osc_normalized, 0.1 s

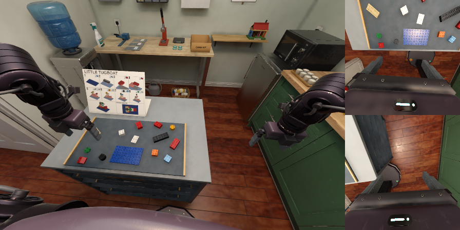R 438 -335 206, 0 0 -100, 0 -100 0, 110. L 333 387 270, 0 0 -100, 0 -100 0, 110. Base. Camera 131 12 670, 66 11 -74, 16 -99 0

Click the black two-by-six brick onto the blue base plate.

[0.002, -0.002, -0.002, 0.000, 0.000, 0.000, -1.00, 0.008, 0.008, -0.013, -0.027, -0.004, 0.014, -1.00, 0.000, 0.000, 0.000]
